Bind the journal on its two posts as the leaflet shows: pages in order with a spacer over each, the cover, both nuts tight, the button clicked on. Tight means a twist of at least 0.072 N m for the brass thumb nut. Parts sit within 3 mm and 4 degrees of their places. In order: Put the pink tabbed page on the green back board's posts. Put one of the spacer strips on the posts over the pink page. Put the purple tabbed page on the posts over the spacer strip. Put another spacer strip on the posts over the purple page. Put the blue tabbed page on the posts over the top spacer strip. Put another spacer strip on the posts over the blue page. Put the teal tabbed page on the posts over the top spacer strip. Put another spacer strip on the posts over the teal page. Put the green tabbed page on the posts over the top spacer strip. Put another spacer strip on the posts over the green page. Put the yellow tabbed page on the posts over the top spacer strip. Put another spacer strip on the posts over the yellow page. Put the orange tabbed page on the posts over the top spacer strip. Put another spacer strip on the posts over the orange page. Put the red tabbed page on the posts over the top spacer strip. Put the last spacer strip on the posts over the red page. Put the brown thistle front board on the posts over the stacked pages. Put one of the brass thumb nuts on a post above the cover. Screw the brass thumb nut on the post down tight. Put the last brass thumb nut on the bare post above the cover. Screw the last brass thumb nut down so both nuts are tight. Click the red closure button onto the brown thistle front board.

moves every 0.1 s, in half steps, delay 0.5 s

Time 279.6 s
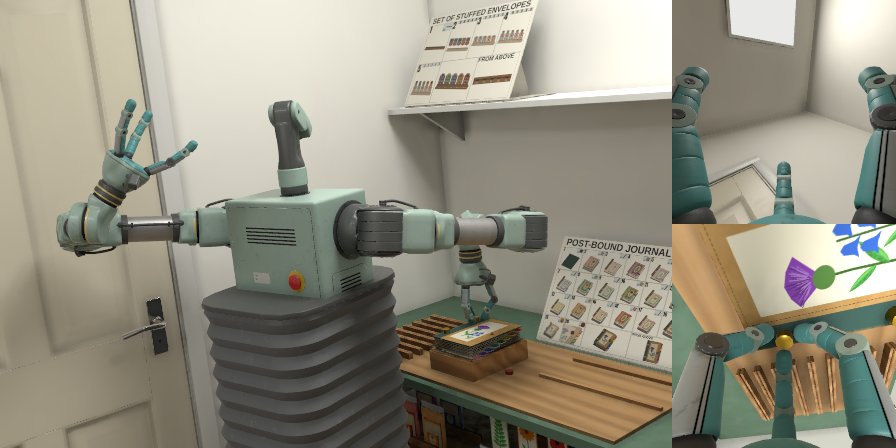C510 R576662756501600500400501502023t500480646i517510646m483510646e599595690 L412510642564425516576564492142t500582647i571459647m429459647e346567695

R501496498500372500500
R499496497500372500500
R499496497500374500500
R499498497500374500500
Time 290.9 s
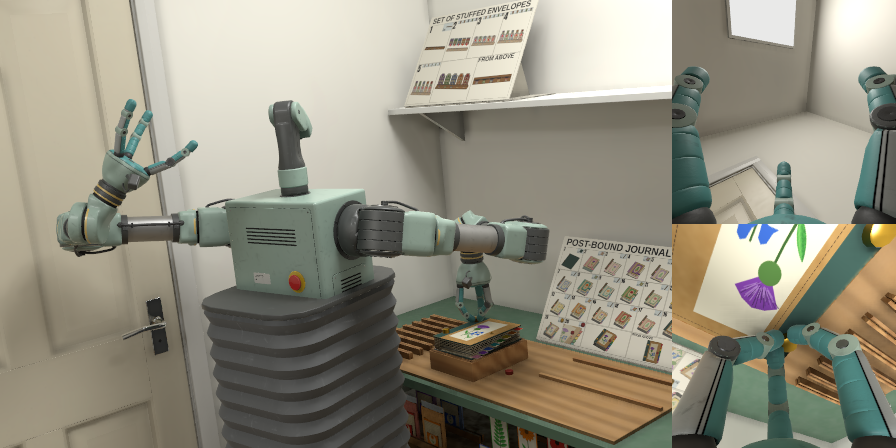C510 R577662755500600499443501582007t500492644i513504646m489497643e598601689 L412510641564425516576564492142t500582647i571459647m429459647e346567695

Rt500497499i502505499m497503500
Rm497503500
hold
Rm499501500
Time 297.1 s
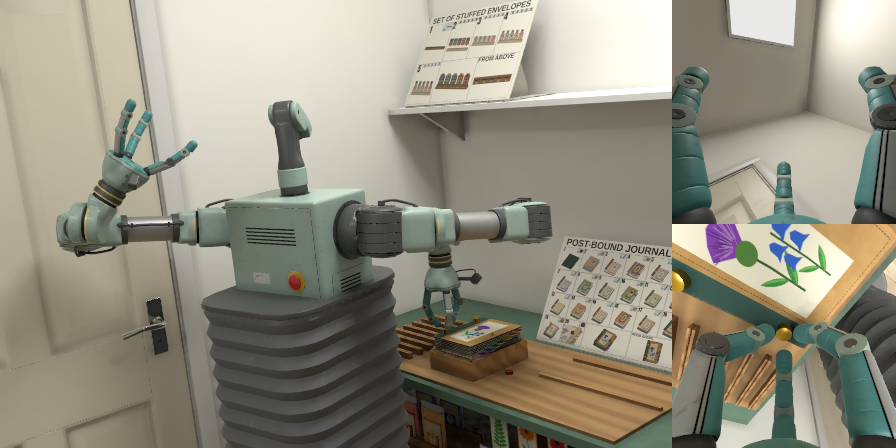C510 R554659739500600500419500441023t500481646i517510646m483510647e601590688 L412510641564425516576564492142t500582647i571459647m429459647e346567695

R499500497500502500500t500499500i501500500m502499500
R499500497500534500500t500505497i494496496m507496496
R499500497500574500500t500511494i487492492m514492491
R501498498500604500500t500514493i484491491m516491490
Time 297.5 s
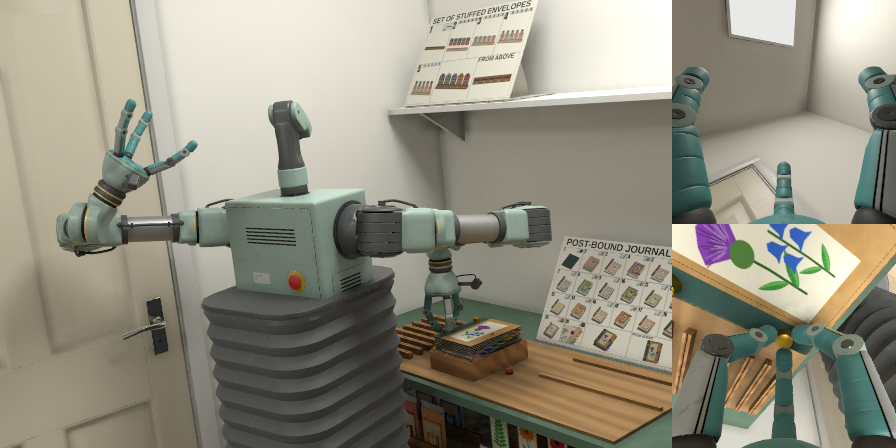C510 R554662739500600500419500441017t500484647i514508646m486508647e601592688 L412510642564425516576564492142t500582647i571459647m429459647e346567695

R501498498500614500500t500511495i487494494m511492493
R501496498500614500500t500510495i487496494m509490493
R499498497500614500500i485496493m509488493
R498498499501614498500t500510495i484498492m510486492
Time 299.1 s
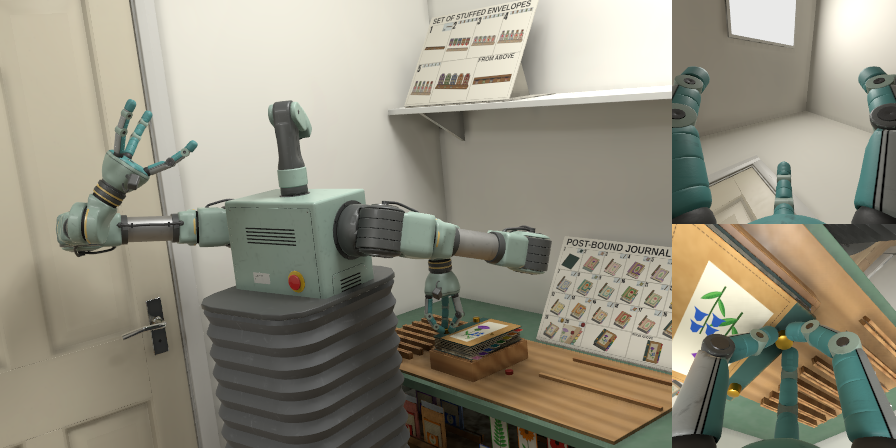C510 R554662739500600500429500570016t500484646i515502645m489513646e598606685 L412510641564425516576564492142t500582647i571459647m429459647e346567695

R503464495502498501500i503505502
R513458488504486505500i502504502m496498501
R527462478511470510500t500497501i503504501m496500501
R547462465517444520500
R562462453524422528500m498500500e541466366
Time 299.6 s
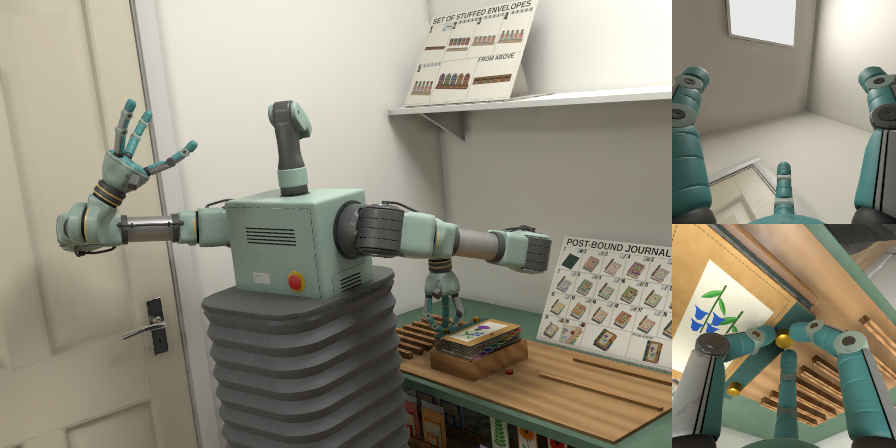C510 R554662739500600500429500570022t500481646i517506645m486514646e598606685 L412510641564425516576564492142t500582647i571459647m429459647e346567695

R571460449529410531500t500499500e535458356
R570462450531410532500
R566462455529412531500
R562464457529412531500
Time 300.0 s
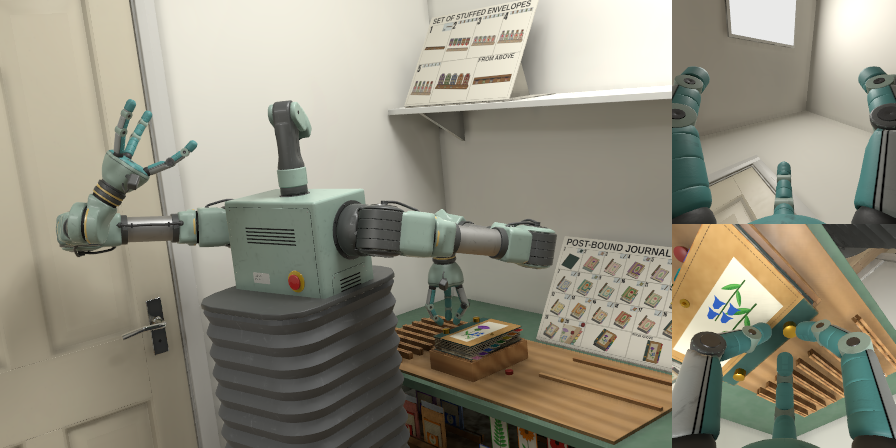C510 R557655737497600504422495562031t500477647i520511647m480513647e601602682 L411510642564425516577564492142t500582647i571459647m429459647e346567695

R561466459529412531500
R558466460528412530500
R558468460528414528500
R558470462527416527500
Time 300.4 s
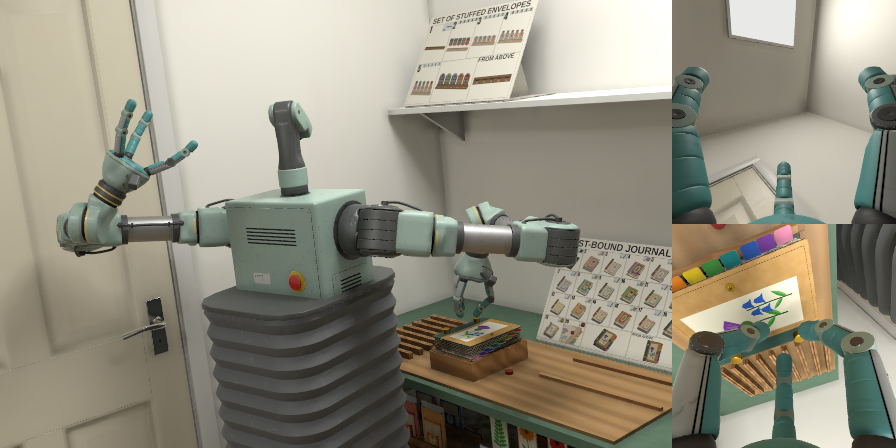C510 R568649729474596513405473512033t500475647i522512647m479512647e607596658 L412510641564425516576564492142t500582647i571459647m429459647e346567695

R551488465525424526500
R544510471522432523500
R528550481515452514500
R514584489510472507500
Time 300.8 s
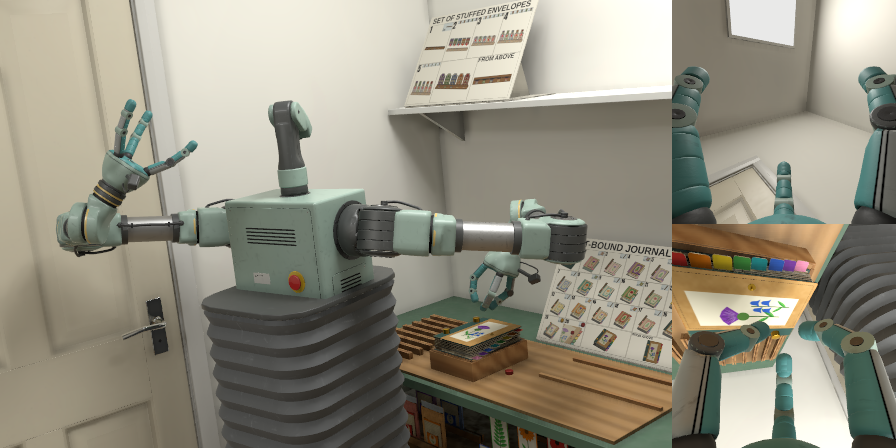C510 R577644722454588510416460464033t500475647i522512647m479512647e607592647 L412510641564425516576564492142t500582647i571459647m429459647e346567695

R503610495
R499620497
R498618499
R498612499
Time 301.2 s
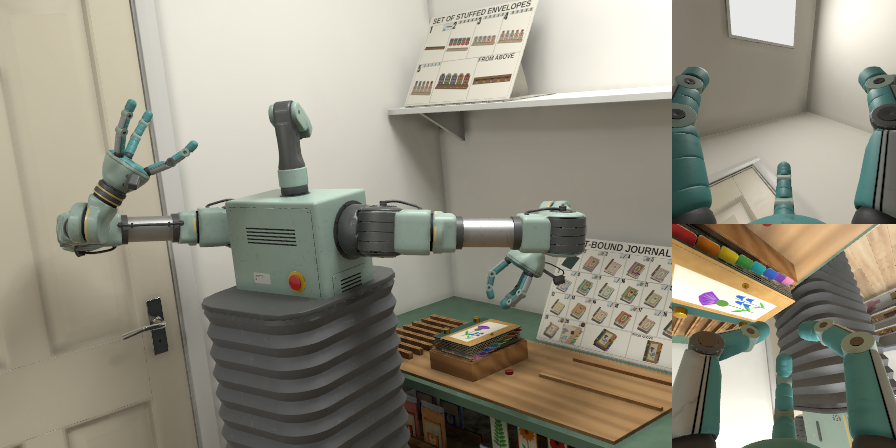C510 R587642715437578495453458423033t500475647i522512647m479512647e608589649 L412510641564425516576564492142t500582647i571459647m429459647e346567695

R498588499
R498562499
R498530499
R497512501
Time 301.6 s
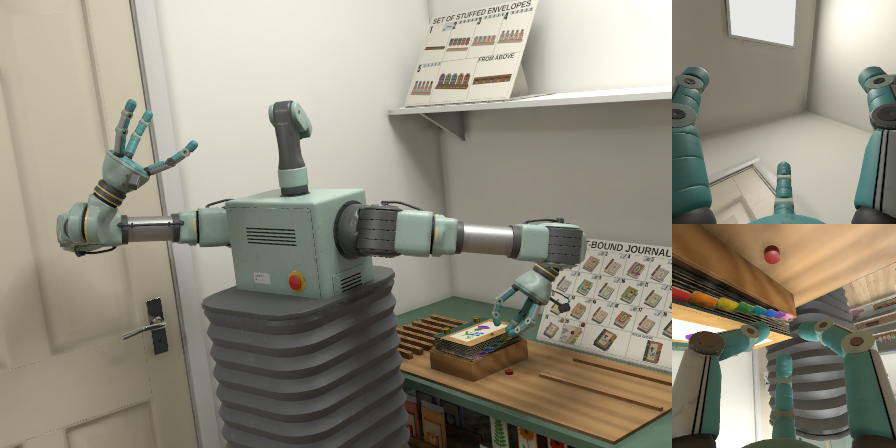C510 R589658714436576492461459418033t500475647i522512647m479512647e607596653 L412510641564425516576564492142t500582647i571459647m429459647e346567695

R498500499500500500500
hold
hold
R497504501
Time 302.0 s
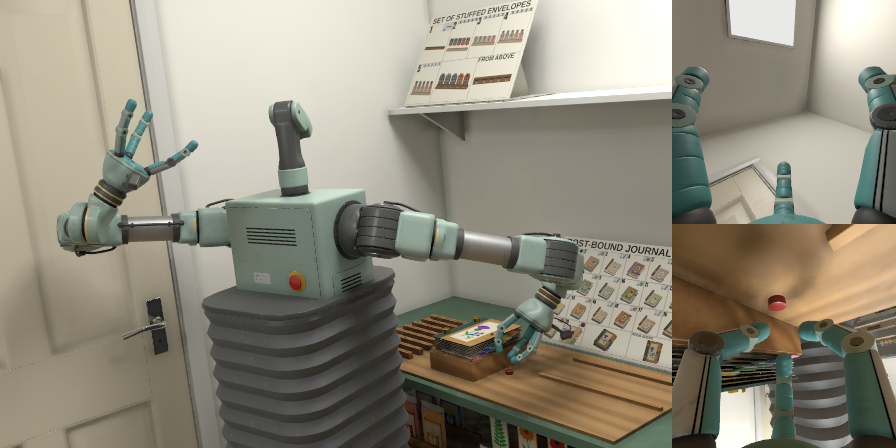C510 R589675714436576492461459418033t500475647i522512647m479512647e605605657 L412510641564425516576564492142t500582647i571459647m429459647e346567695

R497510501
R498520499
R498522499
R498520499
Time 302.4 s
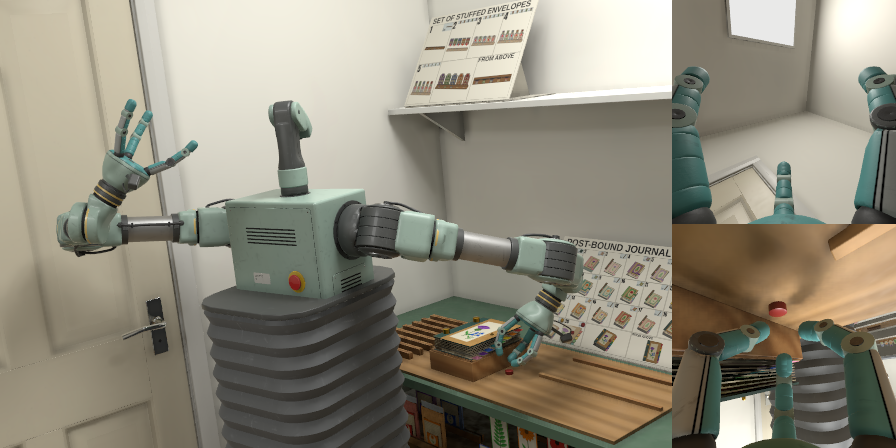C510 R589677714436576492460459418033t500475647i522512647m479512647e604606657 L412510641564425516576564492142t500582647i571459647m429459647e346567695

R497514501
R498508499
R496502498
R492498494
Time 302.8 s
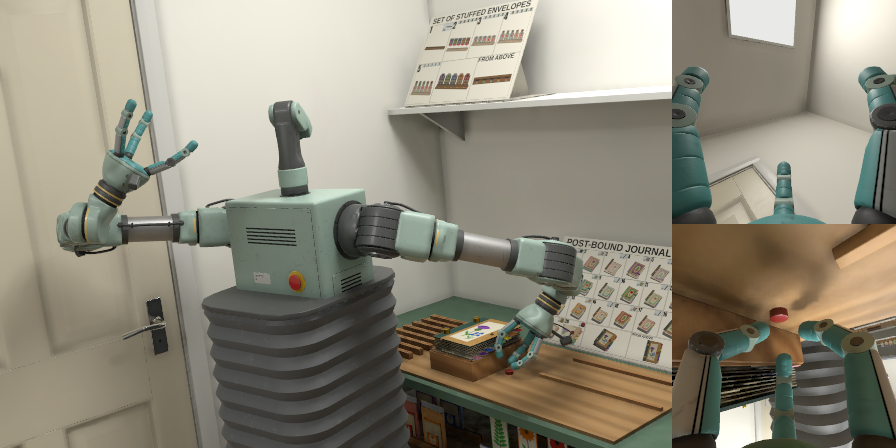C510 R589679714436576492461459418033t500475647i522512647m479512647e604607658 L412510641564425516576564492142t500582647i571459647m429459647e346567695

R486498488
R484498483t500499500
R484498478
R488498476
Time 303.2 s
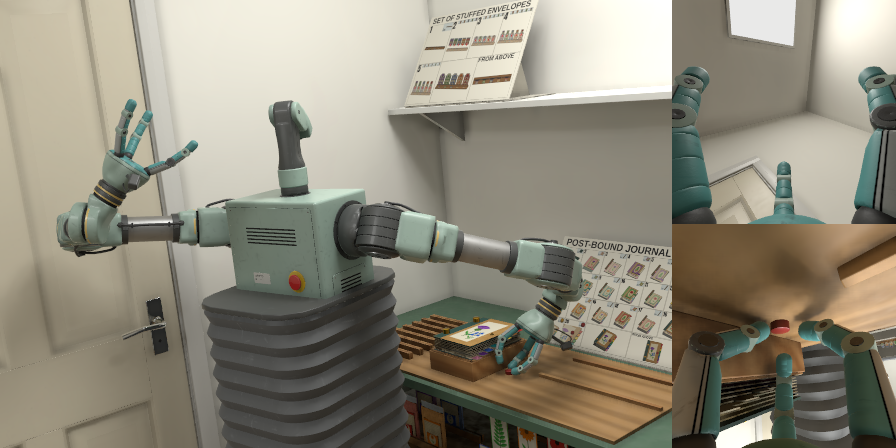C510 R589682714436576492461459418033t500476647i522512647m479512647e603608659 L412510641564425516576564492142t500582647i571459647m429459647e346567695

R490498475
R491498478
R494498481
hold
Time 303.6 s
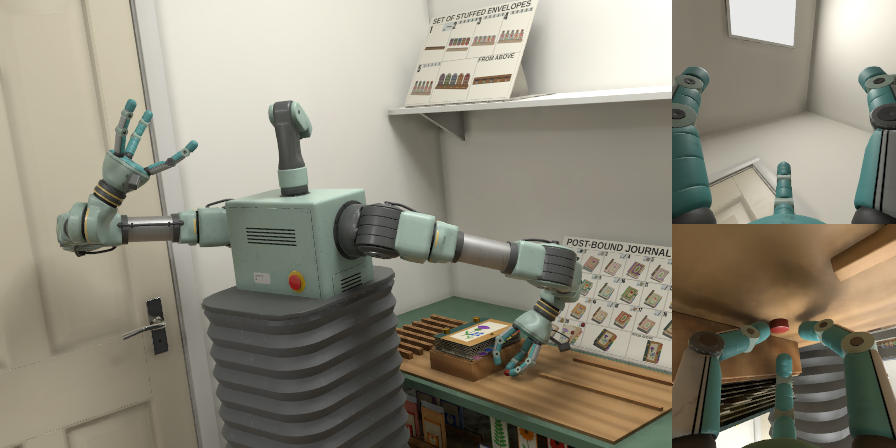C510 R587682712436576492461459418033t500476647i522512647m479512647e603608657 L412510641564425516576564492142t500582647i571459647m429459647e346567695

hold
hold
hold
hold
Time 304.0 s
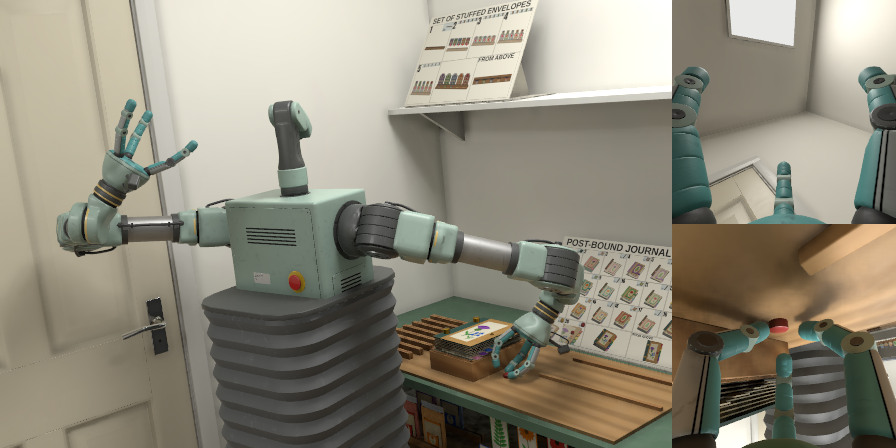C510 R585682708436576492460459418034t500475646i522512647m479512647e604608652 L412510641564425516576564492142t500582647i571459647m429459647e346567695

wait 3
R499486502
R498474504
R500466504500498496500
R498470504502498492500
R496478503504494479500
R496486500507490468500t500501500i499500500m501499500
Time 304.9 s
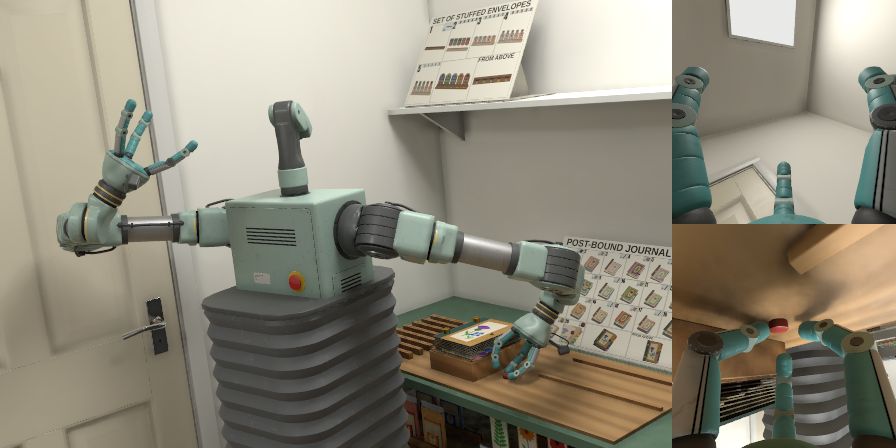C510 R585682707436576492460459418034t500475646i522512647m479512647e604608651 L412510641564425516576564492142t500582647i571459647m429459647e346567695

R494492499510484454500
R494494499514482442500
R491494500515480436500
R492494498515482436500
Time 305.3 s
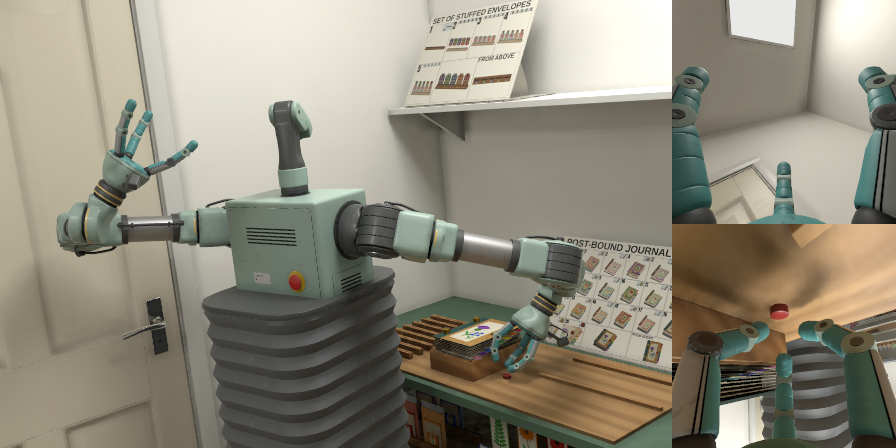C510 R585678708438578492460460418034t500475647i522512647m479512647e604605650 L412510641564425516576564492142t500582647i571459647m429459647e346567695

R494494499515484445500
R494498499511486456500
R496506500507490472500
R497516501
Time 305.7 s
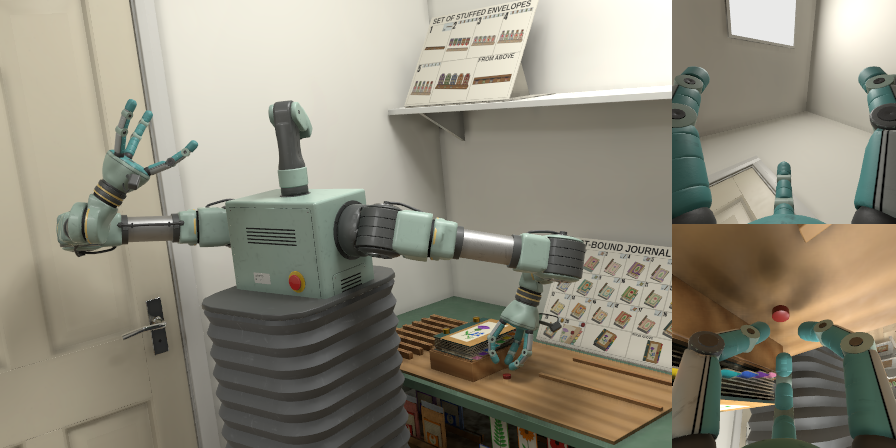C510 R585677708459591492459474413032t500476647i521512647m479512647e605601646 L412510641564425516576564492142t500582647i571459647m429459647e346567695

hold
R499508502501500498500
hold
hold
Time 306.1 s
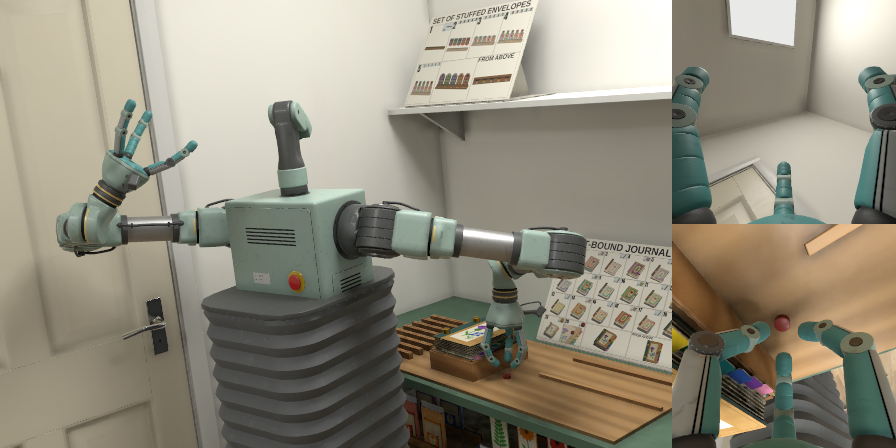C510 R585677708496600499464498407032t500476647i521512647m480512647e606599644 L412510641564425516576564492142t500582647i571459647m429459647e346567695

R498498499
hold
R499506497
R500514496
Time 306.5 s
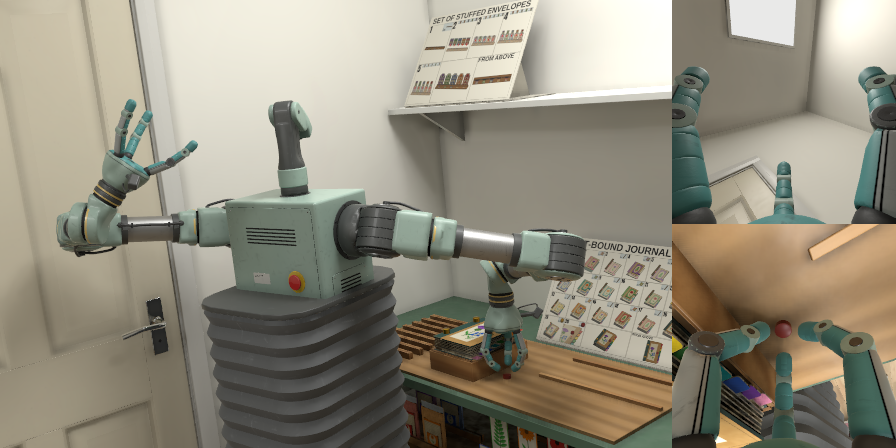C510 R585679708500600500465500406032t500476647i521512647m480512647e605600644 L412510641564425516576564492142t500582647i571459647m429459647e346567695

R500522496
R499522497t500504500i497498500m504498500
R498520499t500505500i496497500
R498514499t500505500i496497500m504498500
R499508502t500505500i496497500m505497500
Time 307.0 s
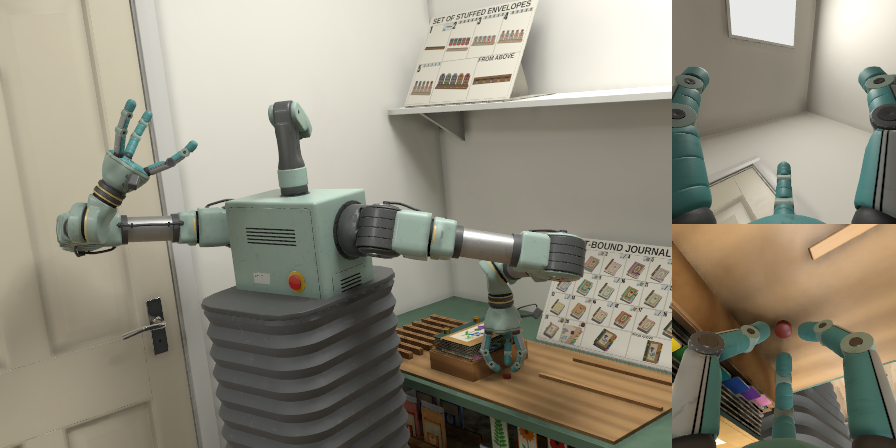C510 R585680708500600500465500406032t500476647i521512647m480512647e605600644 L412510641564425516576564492142t500582647i571459647m429459647e346567695

Rt500505500i495498500
Rt500505500i495498500m504497500
R500500500t500505500i495498500m505497500
Rt500502499i497498498m504498498
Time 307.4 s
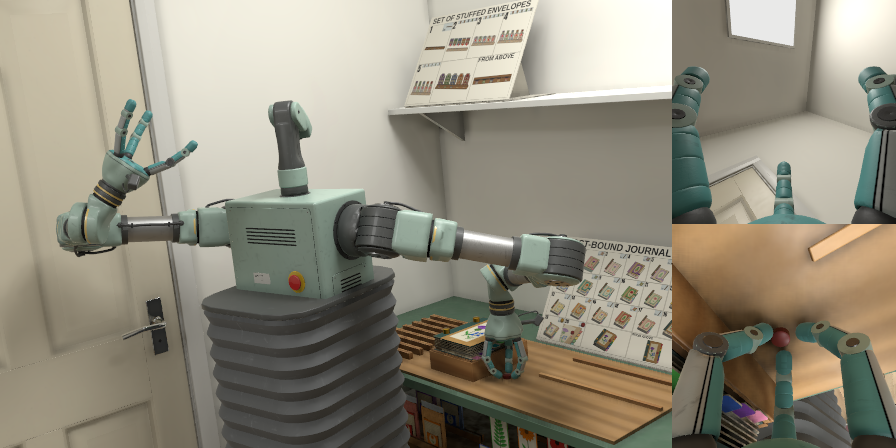C510 R585684707500600500465500406025t500480647i518510647m483510647e605602644 L412510641564425516576564492142t500582647i571459647m429459647e346567695

R500500500t500505496i492495495m508495495
R500494500t500508495i488493493m512493493
R498482499i489494494m511494494
R498462499
R498444499
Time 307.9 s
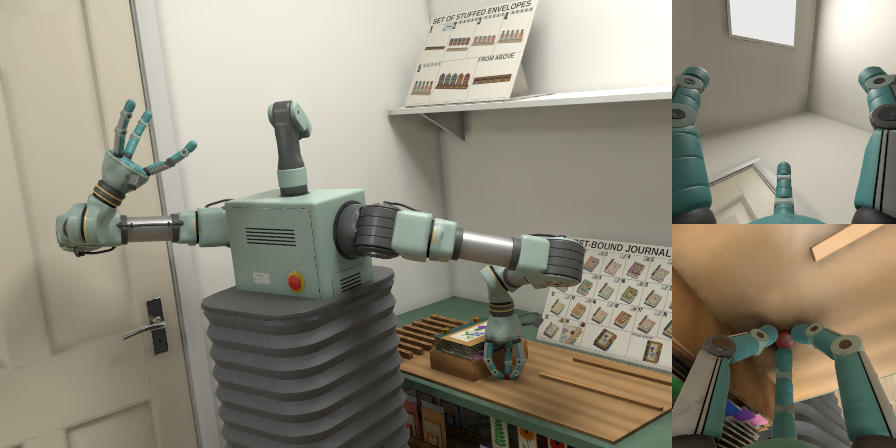C510 R585684707500600500465500406016t500485647i515509647m486508647e605603644 L411510641564425516576564492142t500582647i571459647m429459647e346567695

R500418500500502500500
R499396502
R497384505500504500500
R495388515499504502500
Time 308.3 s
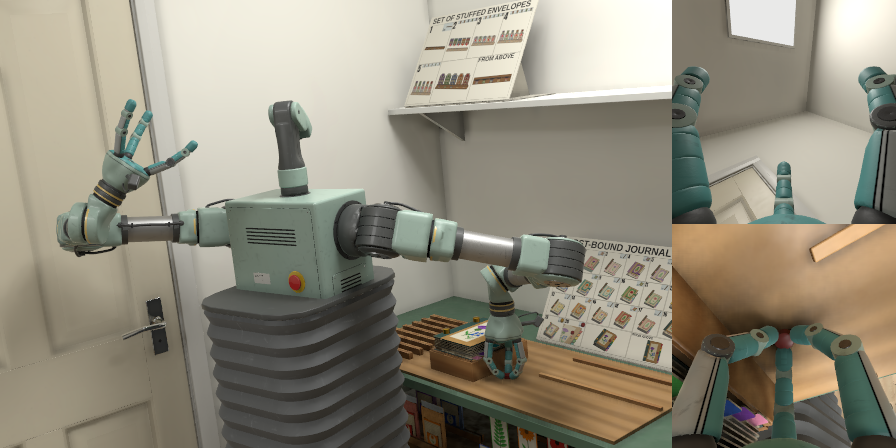C510 R585684707500600500465500406014t500485646i514508646m487507646e605603644 L412510641564425516576564492142t500582647i571459647m429459647e346567695

R489410544499504502500
R481438573499504502500
R478468592
R479488590498504499500
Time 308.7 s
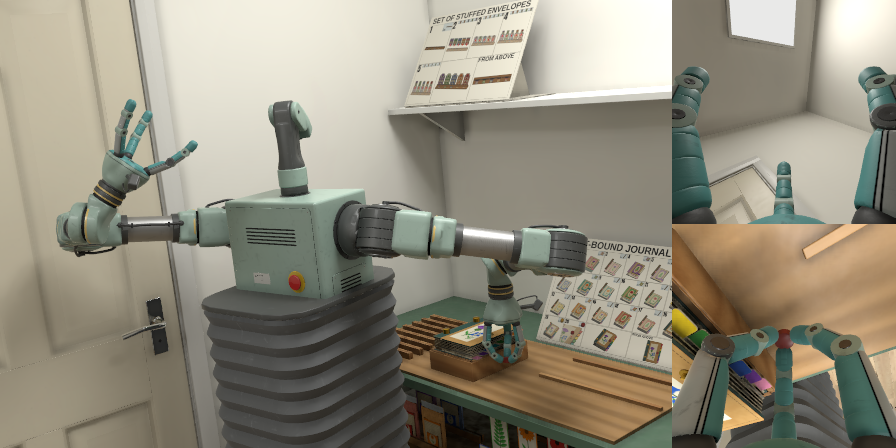C510 R585671707500600500464500407014t500485646i514508646m487508646e606597643 L412510641564425516576564492142t500582647i571459647m429459647e346567695

R485504564
R489512535500502500500
R495512509
hold
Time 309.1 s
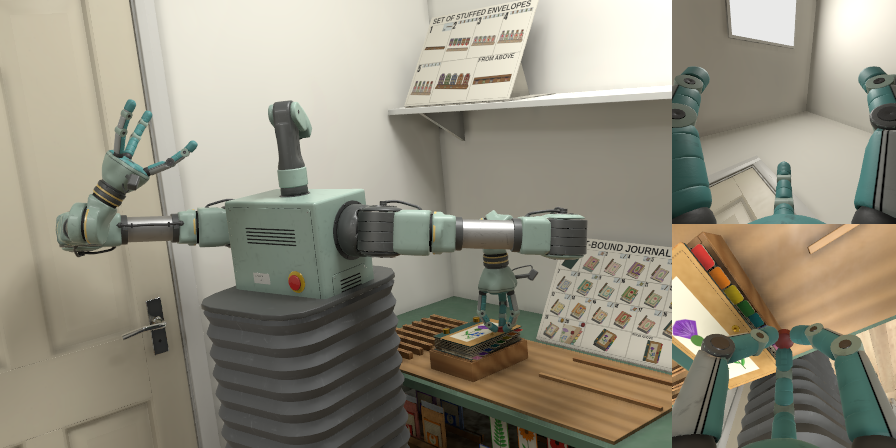C510 R584655713500600501462500408014t500485646i514508646m487508646e608590648 L412510641564425516576564492142t500582647i571459647m429459647e346567695

hold
hold
hold
R499504502
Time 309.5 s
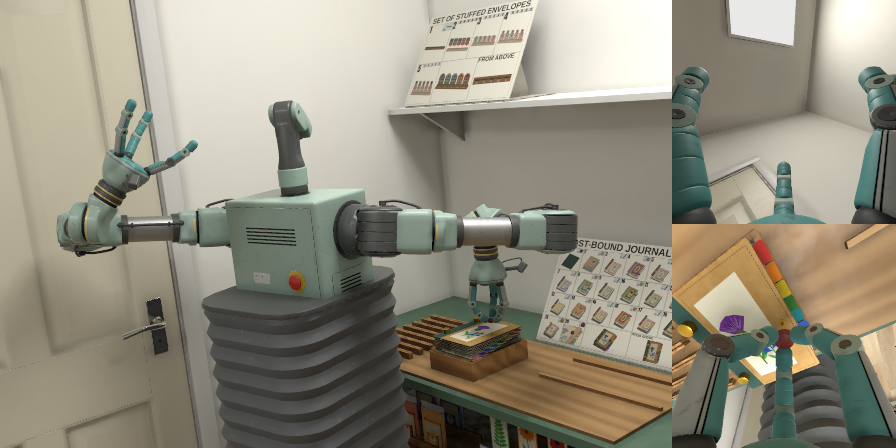C510 R581654726500600499460499408014t500485646i514508646m487508646e607591662 L412510642564425516576564492142t500582647i571459647m429459647e346567695

R499512502
R497522501
R498526499
R498522499
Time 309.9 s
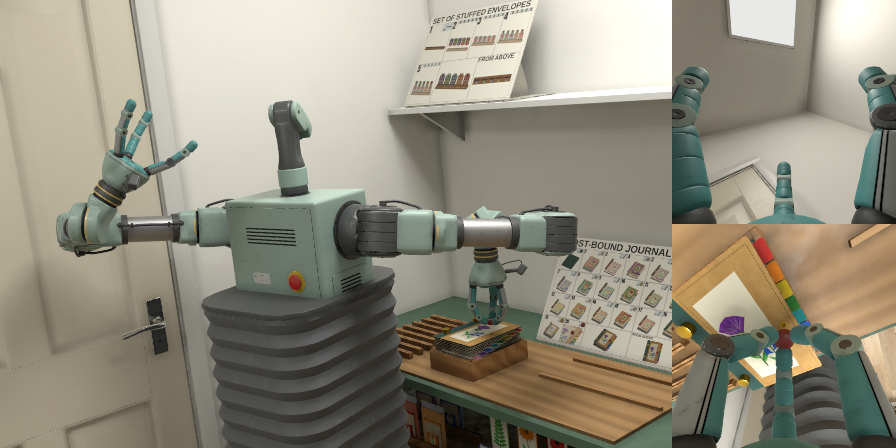C510 R581655726499600500460500408014t500485646i514508646m487508646e607591662 L412510641564425516576564492142t500582647i571459647m429459647e346567695

R498514499
R498510499
R498510499
R498510499
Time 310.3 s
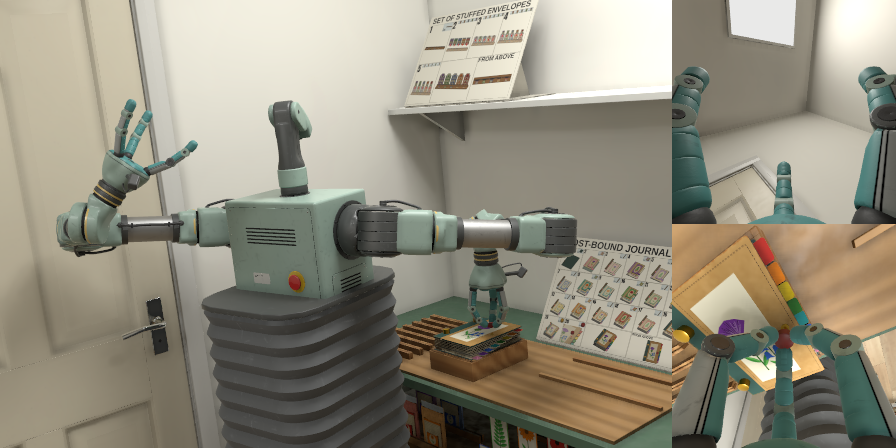C510 R581658727499600500460500408014t500485646i514508646m487508646e607592662 L412510641564425516576564492142t500582647i571459647m429459647e346567695

R498508499
R498506499
hold
hold
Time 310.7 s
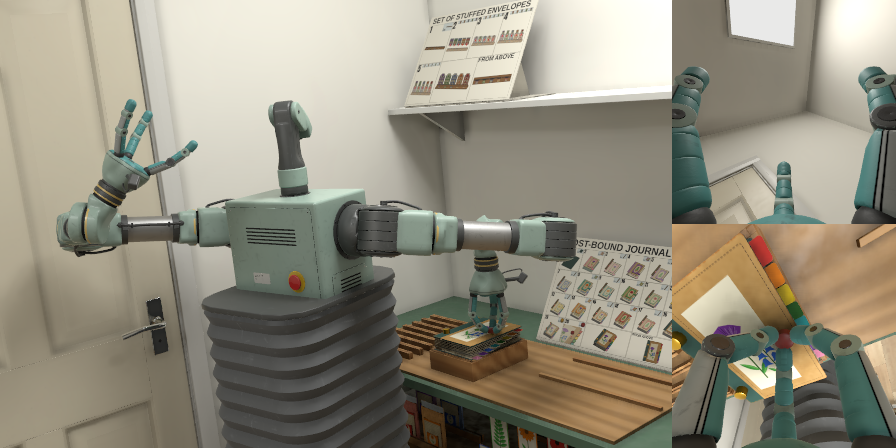C510 R581661726500600500460500408014t500485646i514508646m487508646e607594662 L412510641564425516576564492142t500582647i571459647m429459647e346567695

hold
Rm510493495
hold
R497498501
